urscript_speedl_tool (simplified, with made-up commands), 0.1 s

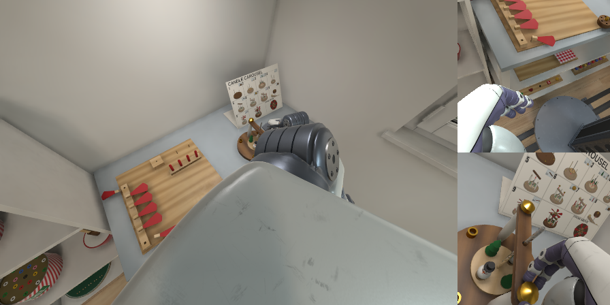R 212 590 513, 0 100 0, -17 0 99, 21, tips 15 29 124, 24 66 125, 6 65 126, -9 40 58, -21 40 53. L -262 515 -301, 68 74 1, 41 -37 -83, 96, tips 15 12 123, 21 -106 124, 4 -106 125, -13 -107 122, -28 -104 102. Base. Head -58 55. Camera 1521, 0 82 57, 100 0 0

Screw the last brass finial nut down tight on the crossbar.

right: speedl(in_tool([-0.002, 0.008, 0.001, 0.01, -0.02, 1.91]), a=5)
right: rq_move(238)
right: set_thumb([0.000, 0.000, 0.000])
right: set_index([-0.006, -0.011, 0.000])
right: set_middle([0.000, 0.000, 0.000])
right: set_ring([0.000, 0.000, 0.000])
right: set_little([0.000, 0.000, 0.000])
left: speedl(in_tool([0.000, 0.000, 0.000, 0.00, 0.00, 0.00]), a=5)
left: rq_move(0)
left: set_thumb([0.000, 0.000, 0.000])
left: set_index([0.000, 0.000, 0.000])
left: set_middle([0.000, 0.000, 0.000])
left: set_ring([0.000, 0.000, 0.000])
left: set_little([0.000, 0.000, 0.000])
set_base([0.000, 0.000, 0.00])
set_head([0.00, 0.00])
